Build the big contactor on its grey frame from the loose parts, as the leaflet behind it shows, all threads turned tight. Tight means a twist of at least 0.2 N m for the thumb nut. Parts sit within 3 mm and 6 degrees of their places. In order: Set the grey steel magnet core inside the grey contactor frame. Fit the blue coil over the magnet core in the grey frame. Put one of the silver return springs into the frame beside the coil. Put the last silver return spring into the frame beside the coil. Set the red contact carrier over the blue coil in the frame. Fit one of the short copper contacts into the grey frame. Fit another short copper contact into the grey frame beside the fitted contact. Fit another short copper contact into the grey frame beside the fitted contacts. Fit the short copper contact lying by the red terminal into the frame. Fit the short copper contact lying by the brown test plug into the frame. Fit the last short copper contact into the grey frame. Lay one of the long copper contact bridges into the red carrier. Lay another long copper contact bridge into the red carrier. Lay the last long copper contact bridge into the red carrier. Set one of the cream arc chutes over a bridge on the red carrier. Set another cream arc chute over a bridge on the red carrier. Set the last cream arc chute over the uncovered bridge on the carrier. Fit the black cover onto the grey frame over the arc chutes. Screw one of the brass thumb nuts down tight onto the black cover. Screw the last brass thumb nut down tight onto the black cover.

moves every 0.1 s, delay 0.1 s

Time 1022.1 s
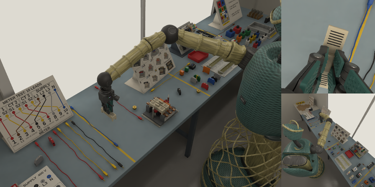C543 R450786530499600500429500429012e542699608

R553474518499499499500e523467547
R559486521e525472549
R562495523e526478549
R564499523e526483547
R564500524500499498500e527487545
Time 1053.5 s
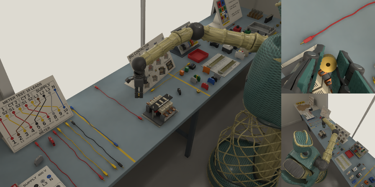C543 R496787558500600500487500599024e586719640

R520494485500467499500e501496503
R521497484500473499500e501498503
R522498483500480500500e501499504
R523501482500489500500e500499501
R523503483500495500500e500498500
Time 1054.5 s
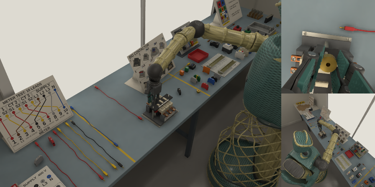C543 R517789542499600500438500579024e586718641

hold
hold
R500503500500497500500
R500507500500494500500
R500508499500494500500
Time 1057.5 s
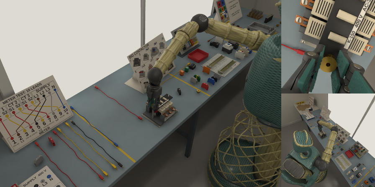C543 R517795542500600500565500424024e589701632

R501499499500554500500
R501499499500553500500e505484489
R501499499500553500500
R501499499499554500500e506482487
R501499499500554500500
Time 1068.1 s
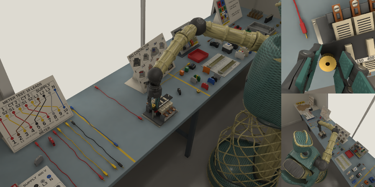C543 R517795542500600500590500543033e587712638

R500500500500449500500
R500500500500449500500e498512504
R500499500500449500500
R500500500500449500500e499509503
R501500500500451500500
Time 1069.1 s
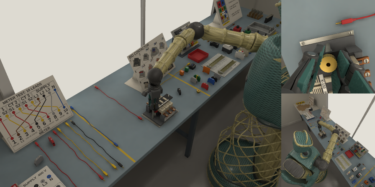C543 R517795542500600500469500595024e586720640

R501500500500503500500
R501500500500515500495e500500500
R501500500500528500500
R501500500500540500500e501494499
R501499500500548500500
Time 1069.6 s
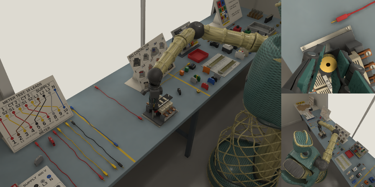C543 R517795542500600500506500600024e586718640

R501499500499551500500e501491498
R501499500499552500500e501491498
R501499500500552500500e501491497
R501499500500552500500
R501499500500551500500e502488496
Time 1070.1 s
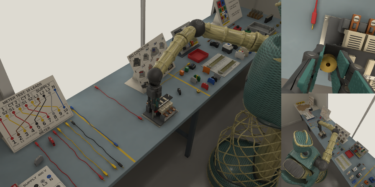C543 R517795542500600500585500552024e587713638

R501499500500551500500e502489496
R501499500500552500500e502488495
R501499500500552500500
R501499500500551500500e503487495
R501498500500552500500
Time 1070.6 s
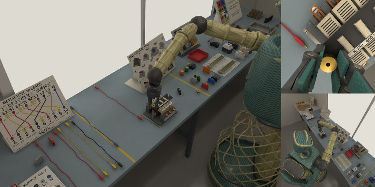C543 R517795542500600500591500459024e588706636

R501498500500553500500e503485492
R501498500500554500500
R501498499500554500500e504485491
R501498499500554500500
R501498499500553500500e505483489
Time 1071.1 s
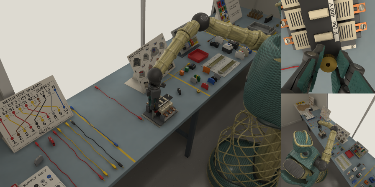C543 R517795542500600500513500401024e590698631

R501498499500553500500
R501497499500554500500e506482487
R501497499500555500500
R501497499500555500500e507481484
R501497499500556500500
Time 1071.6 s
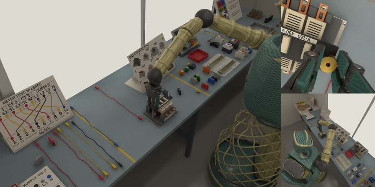C543 R517795542500600500422500437024e593689623

R501497499500556500500e508482481
R501497499500549500500
R501497499500538500500
R501496499500523500500
hold
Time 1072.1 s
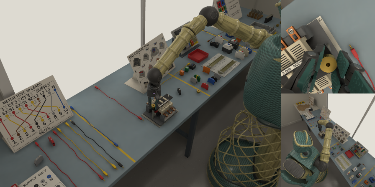C543 R517796542500600500401500511024e596682614

hold
R501496499500500500510
R501496499500500500509e500500503
Re499501503
hold
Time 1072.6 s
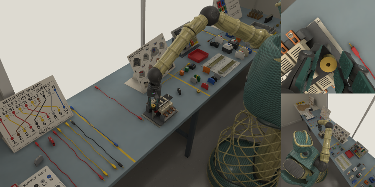C543 R517794542500600500401500513033e596681614

R499501500500499500500
R500501500500490500500
R501500500500478500500
R500500500500464500500e494512516
R500500500500452500500
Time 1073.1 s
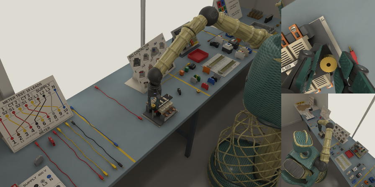C543 R517795542500600500402500481033e595684618

R500501501500445500500e492518520
R500500500500444500500e493520520
R500500500500445500500
R500500500500446500500e494518515
R500500500501446500500
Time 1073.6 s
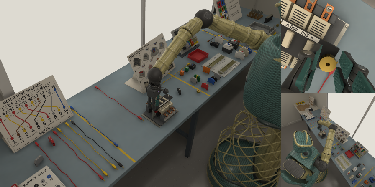C543 R517795542500600500466500406033e591694628

R500501500501446500500e495518513
R500500500500447500500
R500501500500447500500e496517512
R500500500500446500500
R501501500500447500500e496516509
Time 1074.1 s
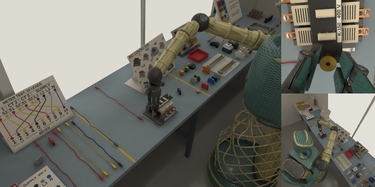C543 R517795542500600500562500422033e589703633

R500500500500447500500
R500500500500448500500e497515507
R500500500501449500500
R501501500501449500500e498513506
R501499499500449500500
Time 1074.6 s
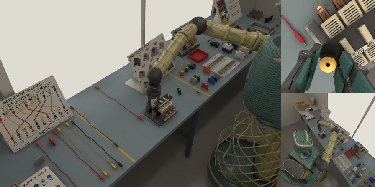C543 R517795542500600500600500508033e587710637

R500500500500449500500e498513506
R500500500500449500500
R500501500500449500500e498512504
R500500500500449500500
R500500500500449500500e499509503
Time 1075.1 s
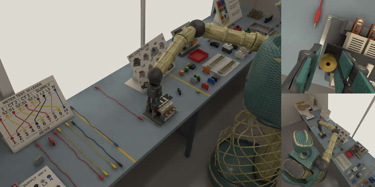C543 R517795542500600500550500587033e586716639

R500499500500449500500e499511504
R501500500500452500500
R500501500501460500500e499508501
R500500499501471500487
R501500499500486500500
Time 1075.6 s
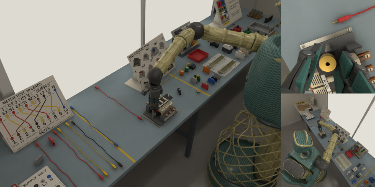C543 R517795542500600500473500596030e586721640

hold
hold
R501500500500505500500
R501500500500517500495
R501500500500530500500e501496500
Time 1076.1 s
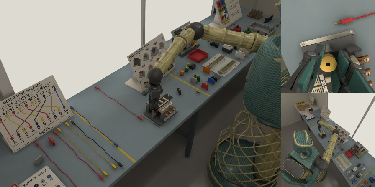C543 R517795542500600500480500598024e586720640

R501500500500542500500
R501500500500549500500e501493498
R501500500500552500500
R501499500499552500500e501491498
R501499500499552500500
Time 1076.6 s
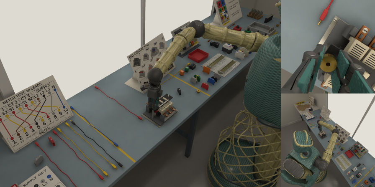C543 R517795542500600500563500578024e586716639

R501499500500552500500e502490497
R501499500500552500500
R501499500500552500500e502488496
R501499500500552500500
R501499500500552500500e503486495
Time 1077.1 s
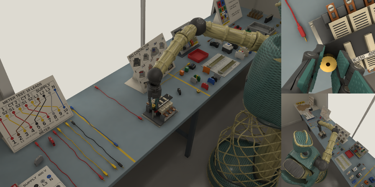C543 R517795542500600500600500493024e587709637

R501499500500553500500e503488495
R501499500500553500500
R501498500500554500500e503485492
R501498500500554500500
R501498500500554500500e504484491
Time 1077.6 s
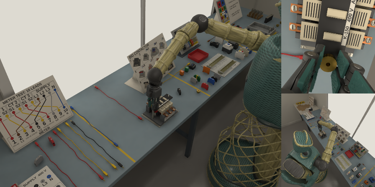C543 R517795542500600500548500412024e589702633

R501498500500554500500
R501498499500554500500e504484489
R501498499500554500500
R501498499500554500500e506482487
R501497499500554500500
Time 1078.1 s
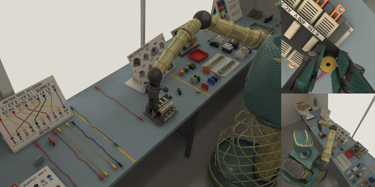C543 R517795542500600500450500413024e591693627

R501497499500555500500e507482484
R501497499500556500500
R501497499500555500500e508481481
R501497499500547500500
R501497499500536500500e506488487
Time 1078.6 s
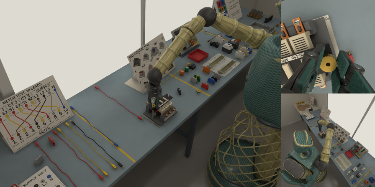C543 R517795542500600500400500495024e595684617

R501497499500520500500
R501497499500507500500
hold
hold
R501497499500499500510
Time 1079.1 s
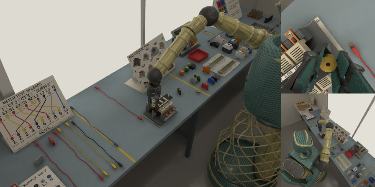C543 R517795542500600500401500514024e596682615

R501497499500499500509
hold
hold
R499500500500494500500
R500500500500482500500
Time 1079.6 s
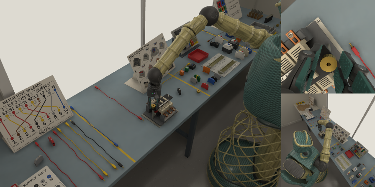C543 R517795542500600500400500510033e596682615

R500500500500468500500e495510514
R500500501500455500500e493515519
R500500501500447500500e492518520
R500500500500445500500
R500500499500446500500e493519516
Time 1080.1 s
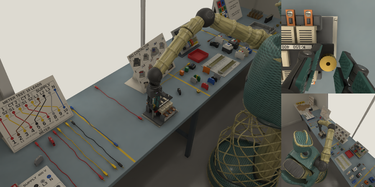C543 R517795542500600500426500433033e593690624

R501500499501446500500
R500501501501446500500e495518514
R500501500500447500500
R500501500500447500500e495518513
R500500500500446500500
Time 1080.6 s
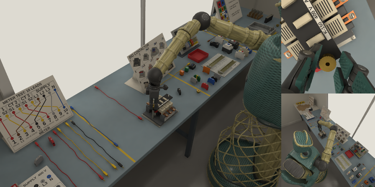C543 R517795542500600500518500402033e590700631

R501500500500446500500e496516510
R500500500500447500500
R500500500501449500500e497516508
R500500500500449500500
R501501500500449500500e498512507
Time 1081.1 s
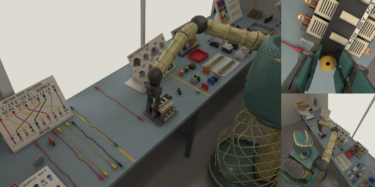C543 R517795542500600500592500462033e588708636

R500500500500449500500e498511505
R500500499501448500500e498513504
R500500500501448500500
R500500500500449500500e498511504
R501499500500449500500e498512505
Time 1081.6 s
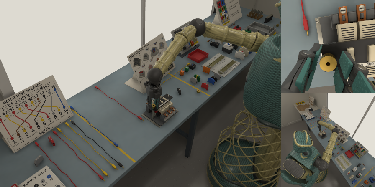C543 R517794542500600500584500555033e587714638

R501501500500449500500
R500501500500449500500e499510504
R500500500500449500500
R500500500500449500500e498511502
R500500500500455500500
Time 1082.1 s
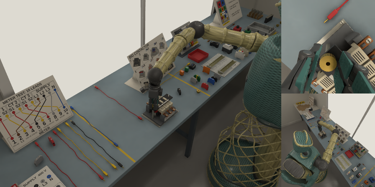C543 R517795542500600500502500600033e586719640

R500500500500465500485e499506501
R501499499501479500500
R501500499500492500500
hold
R500500500500501500500
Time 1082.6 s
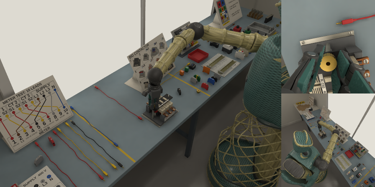C543 R517795542500600500468500595024e586721641

R500500500500511500492
R500500500500524500500e500498499
R500500500500536500500
R500500500500545500500e501493498
R500500500500550500500e501493498
